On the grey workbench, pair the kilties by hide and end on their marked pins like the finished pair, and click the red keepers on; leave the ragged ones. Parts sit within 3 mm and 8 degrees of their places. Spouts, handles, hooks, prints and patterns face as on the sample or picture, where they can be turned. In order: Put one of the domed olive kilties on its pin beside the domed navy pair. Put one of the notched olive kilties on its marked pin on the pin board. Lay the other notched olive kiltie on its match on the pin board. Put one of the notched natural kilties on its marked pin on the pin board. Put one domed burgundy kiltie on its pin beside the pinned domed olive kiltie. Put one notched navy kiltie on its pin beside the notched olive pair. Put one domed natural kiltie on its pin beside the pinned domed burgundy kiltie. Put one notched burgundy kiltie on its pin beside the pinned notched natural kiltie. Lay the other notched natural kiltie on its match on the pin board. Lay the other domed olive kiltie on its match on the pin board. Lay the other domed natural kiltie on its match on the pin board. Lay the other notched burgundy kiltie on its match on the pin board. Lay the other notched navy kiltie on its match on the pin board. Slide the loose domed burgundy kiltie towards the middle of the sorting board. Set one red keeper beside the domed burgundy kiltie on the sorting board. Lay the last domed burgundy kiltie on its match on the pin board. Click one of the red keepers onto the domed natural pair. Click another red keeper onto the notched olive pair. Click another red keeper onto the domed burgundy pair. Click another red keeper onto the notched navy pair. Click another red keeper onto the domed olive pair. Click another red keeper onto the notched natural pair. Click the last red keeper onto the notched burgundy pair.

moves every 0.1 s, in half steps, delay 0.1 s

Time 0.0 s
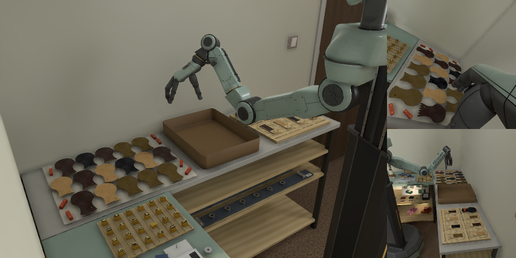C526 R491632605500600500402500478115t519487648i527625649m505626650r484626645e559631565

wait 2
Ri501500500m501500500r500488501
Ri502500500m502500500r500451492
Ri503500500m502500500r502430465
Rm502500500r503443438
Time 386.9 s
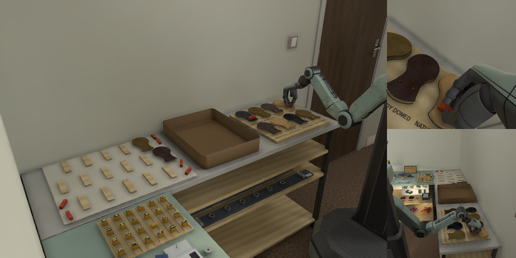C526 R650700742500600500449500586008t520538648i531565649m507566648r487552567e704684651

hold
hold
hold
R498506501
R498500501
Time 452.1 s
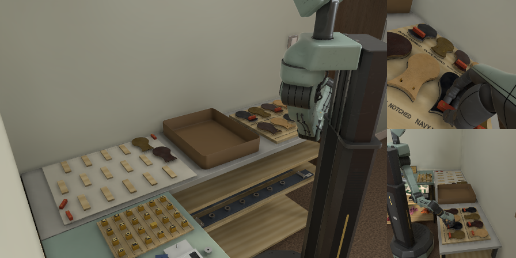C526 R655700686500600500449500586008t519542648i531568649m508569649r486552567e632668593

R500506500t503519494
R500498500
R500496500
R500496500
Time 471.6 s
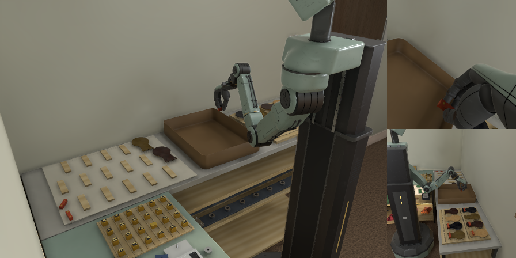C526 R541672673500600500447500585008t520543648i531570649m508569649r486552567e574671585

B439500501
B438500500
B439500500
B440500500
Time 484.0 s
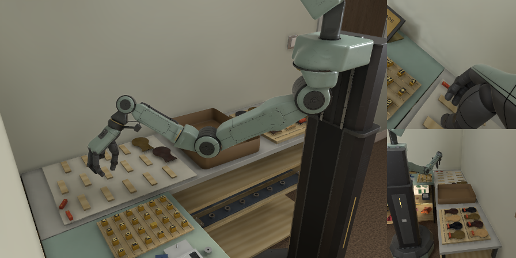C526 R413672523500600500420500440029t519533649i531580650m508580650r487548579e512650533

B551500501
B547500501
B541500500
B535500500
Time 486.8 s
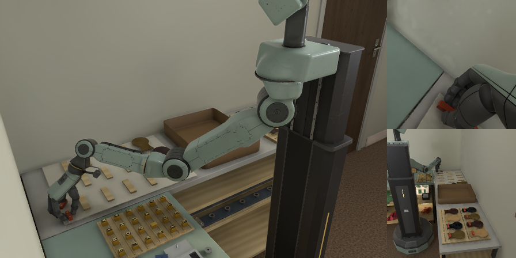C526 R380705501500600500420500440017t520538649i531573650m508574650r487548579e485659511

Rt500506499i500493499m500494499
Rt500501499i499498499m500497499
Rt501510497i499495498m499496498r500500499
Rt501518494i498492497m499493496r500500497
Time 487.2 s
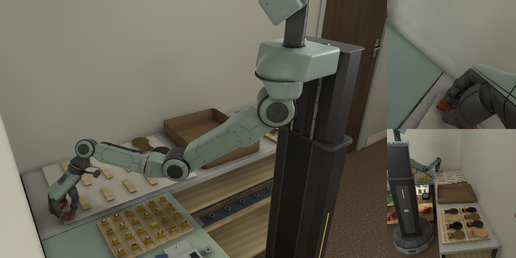C526 R380705501500600500420500440011t520540649i531569650m509570650r487548579e485659511

Rt502524491i498489496m499490495r500500496
Rt502523492
Rr500500497
Ri498488496r500500497
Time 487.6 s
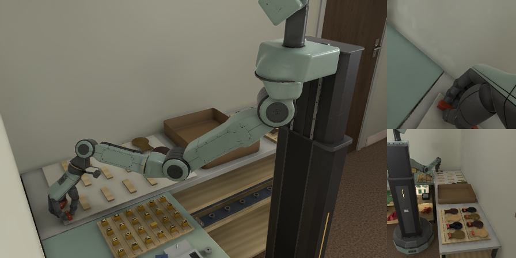C526 R380705501500600500420500440008t519542648i531569650m508570650r487548575e485659511

Rr500500497
Rr500501497
R500498500
R500494500i497489496r500501497
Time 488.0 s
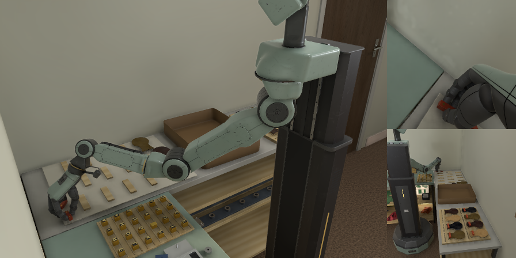C526 R380705501500600500420500440008t519542649i532568650m508570650r487549571e485659511

R500484500500502500500
R501464502498504501500r500501498
R503444500498510501500
R507434505500520500500r500502499
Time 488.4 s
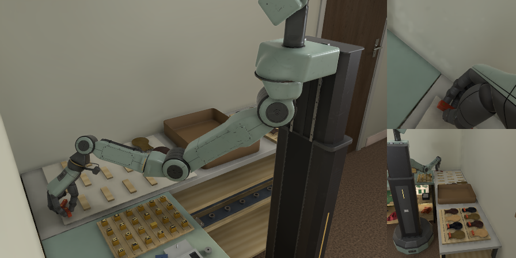C526 R380701501500600500419500441008t519542648i531569650m508570650r487550569e485659511

R512432508498530501500
R522434516498536501500
R530440522498536501500
R538448528498536501500
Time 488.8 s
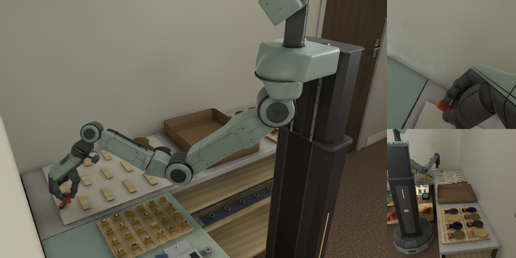C526 R383684504498600499407497463008t519542648i531569650m508570650r487552568e488663510

R546456535500536500500
R550466539500536500500
R552474542501536502500
R556482544501536502500
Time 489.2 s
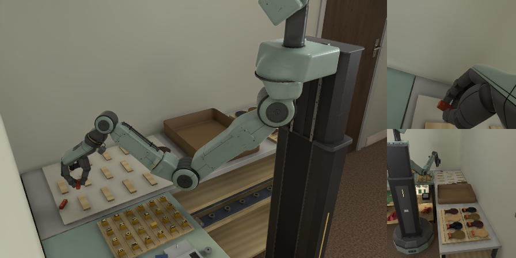C526 R392676511496600499401496487008t519542648i531569650m508570650r487552568e494669510

R558486543500534500500
R556492544500534500500
R558496545503536500500
R558498545503536500500
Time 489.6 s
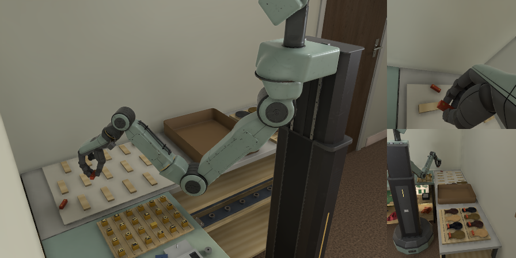C526 R404672521493600500401493514008t519542648i531569650m508570650r487552568e501675510

R558500545500536500500
R558502545502536499500
R558502545503536500500
R556502544503536500500
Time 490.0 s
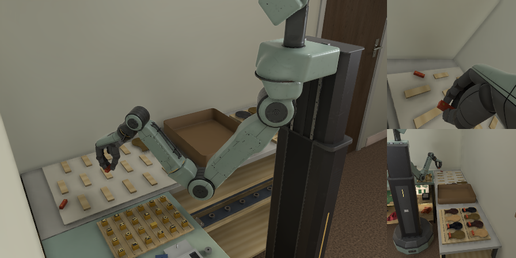C526 R419672532492600503411491544008t519542648i531569650m508570650r487552568e508681510

R558502543503536500500
R558502545503536500500
R558502545502536499500
R555502545502536499500
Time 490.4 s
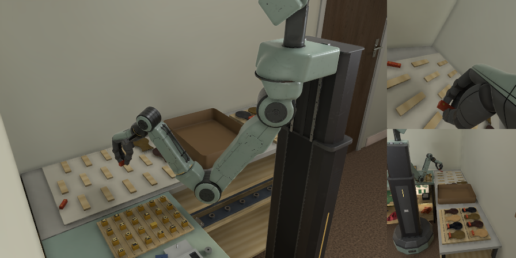C526 R431672543491599506427489567008t519542648i531569650m508570650r487552568e514685510

R552502542504534499500
R546502535503528497500
R532500525502520499500
R517502514502510499500
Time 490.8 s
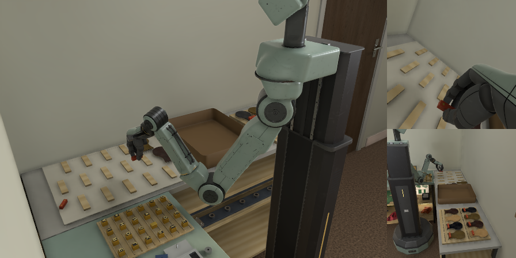C526 R441672550492599509443488581008t519542648i531569650m508570650r487552568e517687511

hold
hold
hold
hold
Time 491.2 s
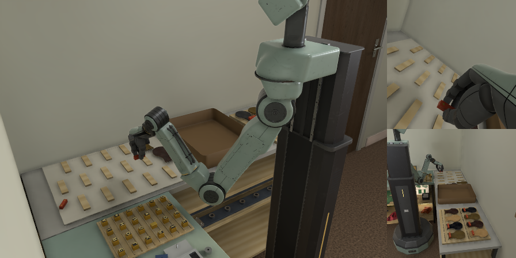C526 R444672552493599510447488584008t519542648i531569650m508570650r487552568e518687511

hold
B498500500
B494500500
B489500500
B485500500
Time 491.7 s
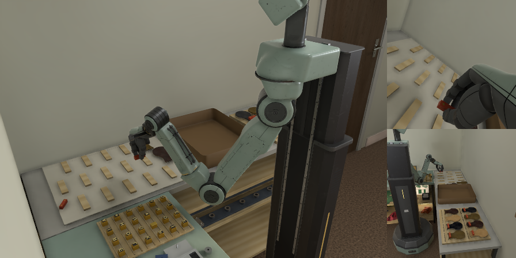C526 R444672553494599510447488584008t519542648i531569650m508570650r487552568e519687512

B481500500
B477500499
B473500499
B469500499
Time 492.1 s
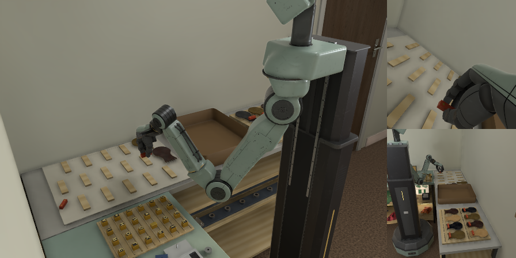C526 R451672557494599510447488584008t519542648i531569650m508570650r487552568e526687516

B466500500
B462500500
B459500500
B455500499
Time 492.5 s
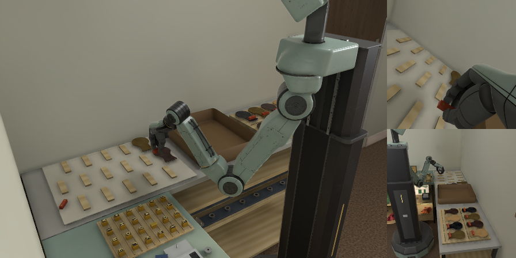C526 R464672566494599510447488584008t519542648i531569650m508570650r487552568e539687524

B452500499
B449500499
B447500499
B444500499
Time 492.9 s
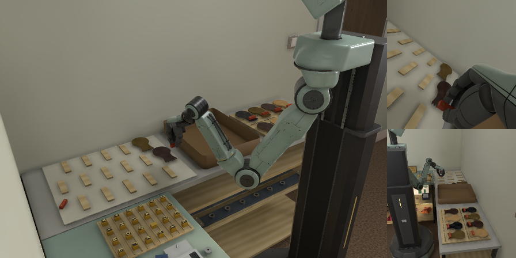C526 R482672577494599510447488584008t519542648i531569650m508570650r487552568e557687536

B442500499
B440500499
B439500499
B437500499
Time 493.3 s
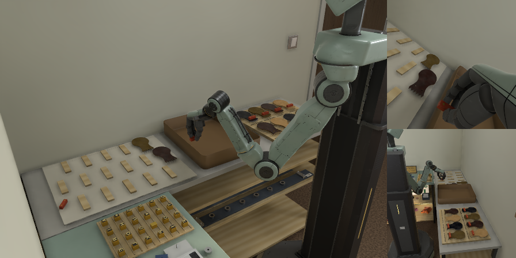C526 R504672591494599510447488584008t519542648i531569650m508570650r487552568e579687550

B436500499
B435500499
B435500499
B435500499
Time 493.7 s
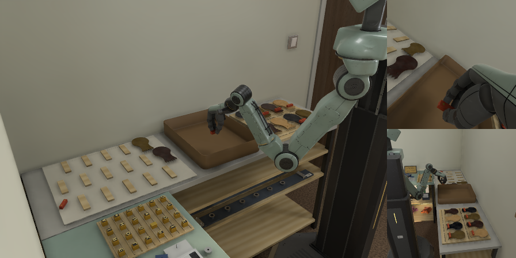C526 R525672605494599510447488584008t519542648i531569650m508570650r487552568e603687565

B434500499
B434500499
B435500499
Rt503521493i498488495m499491496 B437500499
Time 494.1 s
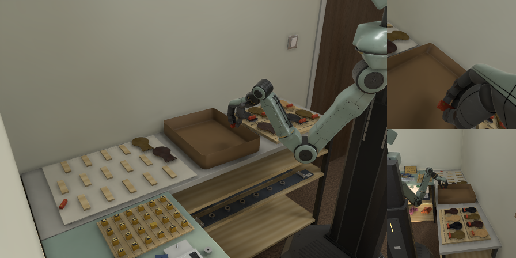C526 R554672623494599510448488584008t519542648i531569650m508570650r487552568e628687581

B438500499
B438500499
B440500499
B442500499
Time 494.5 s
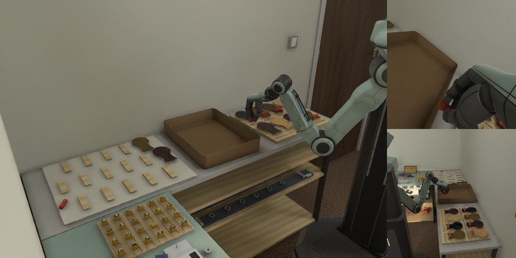C526 R578672638494599510448488584008t519542649i531568650m508570650r487552568e652687596

B444500499
B447500499
B449500499
B452500500
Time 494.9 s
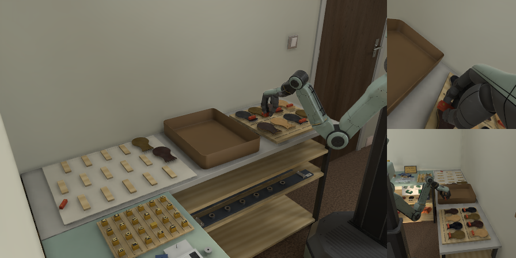C526 R599672652494599510448488585008t519542649i531568650m508570650r487552568e673687609

B456500500
B459500499
B462500499
B465500500
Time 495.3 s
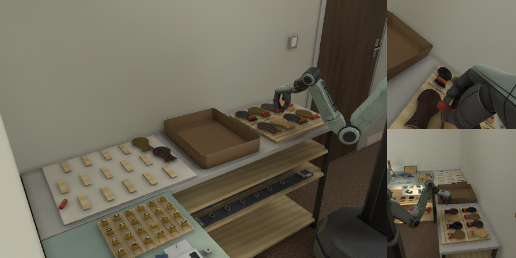C526 R615672662493599510448488585008t519542649i531568650m508570650r487552568e690687620

B469500500
B473500499
B477500499
B481500500
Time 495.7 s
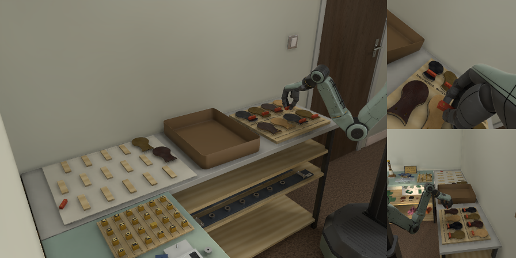C526 R629672670494599510448488585008t519542649i531568650m508570650r487552568e703687628

B485500500
B489500500
B494500500
hold
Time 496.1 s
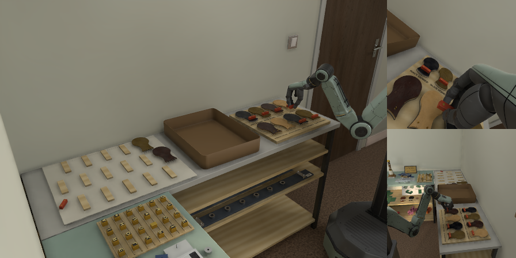C526 R635672674494599510448488585008t519542649i531568650m508570650r487552568e709687631

hold
hold
hold
R500502500
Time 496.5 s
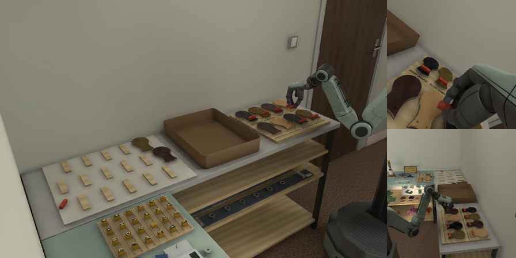C526 R635672674494599510448488585008t519542649i531568650m508570650r487552568e709687632

R493516495496500498500
R488534492493502495500
R488556495492502494500
R492570497489502494500
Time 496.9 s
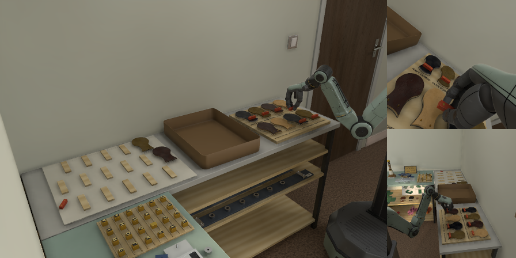C526 R634676673496600507449491585008t519542649i531568650m508570650r487552568e709687631

R497570500490502495500
R498564501493502498500
R500550500
R500534500
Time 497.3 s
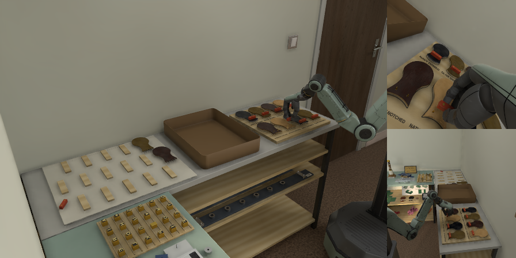C526 R633691673500600501450499586008t519542649i531568650m508570650r487552568e715690631

R500516500500500500500
hold
hold
R502502499
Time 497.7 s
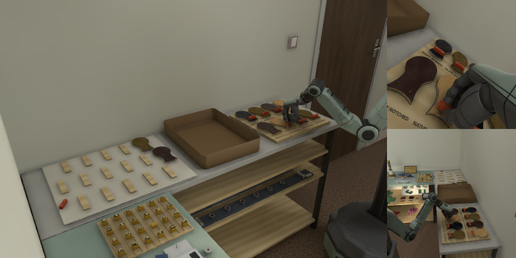C526 R633696673500600500450500587008t519542649i531568650m508570650r487552568e717691630

R500504497
R499506498500502500500
R500510500
R500514500
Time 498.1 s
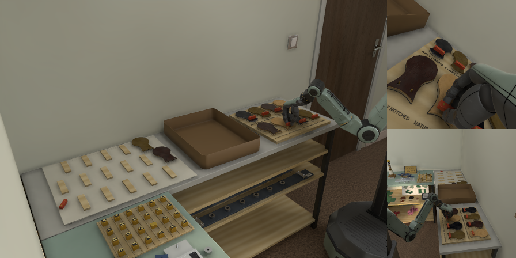C526 R633697673500600500451500587008t519542649i531568650m508570650r487552568e718691630

R500512500
R500506500
hold
hold
R500506500
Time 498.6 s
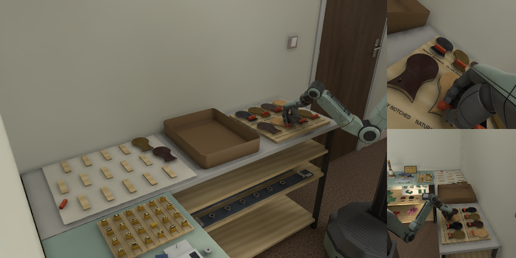C526 R633699673500600500451500587008t519542649i531568650m508570650r487552568e719692629

R500508500
R500512500
R500514500
R500514500
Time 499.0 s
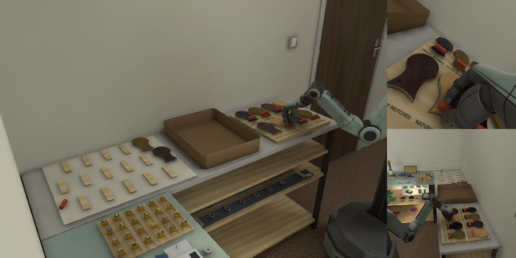C526 R633700673499600500451499587008t519541649i531568649m508569649r487552568e719692629

hold
hold
R500506500
R500498500
R500496500
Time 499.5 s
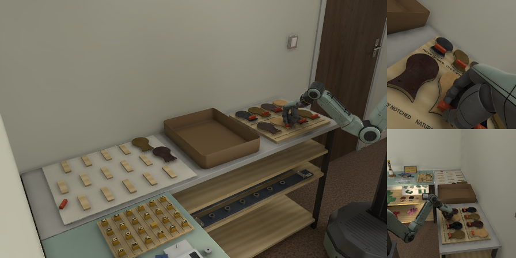C526 R633700673500600500451500587008t519541649i531568649m508569649r487552568e719692629

R500494500t504522492
hold
hold
R500500500
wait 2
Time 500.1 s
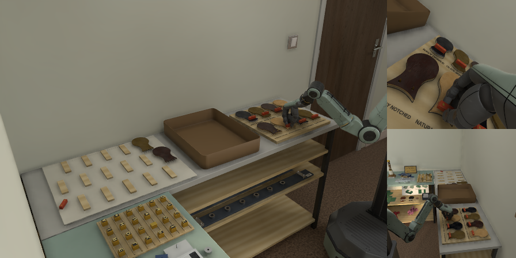C526 R633699673500600500451500587008t519541649i531568650m508569650r487552568e719692629

hold
Rt503519494i498490497m500493497
Rt501508498i499496499m500497499
Rt500499500i500500499m499500500
Ri500500499m500501500
Ri500501500
Rt500500499i500501500m500501499
Rt500498500i500502500m500502500
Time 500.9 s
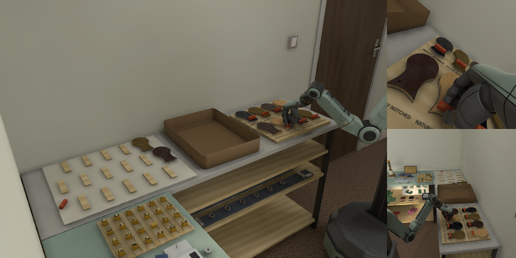C526 R633699673500600500451500587012t519539649i531569650m508571650r487552568e719692629

Rt500497500i500503500m500504500
Rm500503500
Rt501499500i500503500r500498504
Rr500499506
R500494500t500497500i500505500m500504500r500499506
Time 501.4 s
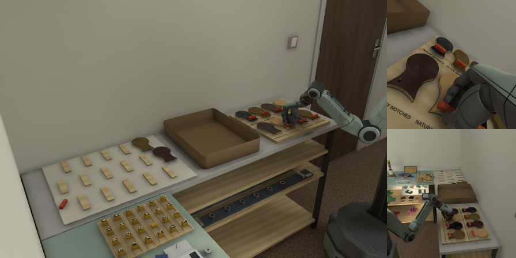C526 R633699673500600500451500587019t519536649i531573650m508575650r487551569e719692629

R500488500t500496500i499506500m500505500r500499506
R500480500r500498505
R500472500i500502500r500498504
R499452498500494500500
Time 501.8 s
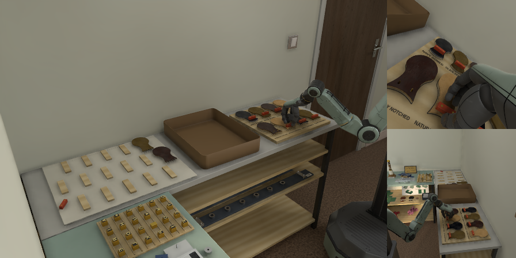C526 R633698673500600500451500587026t519533649i531579650m508579650r487550576e718691630

R492430497500486500500
R468422488500478500500r500500501
R444428477499472498500
R423442469499470498500
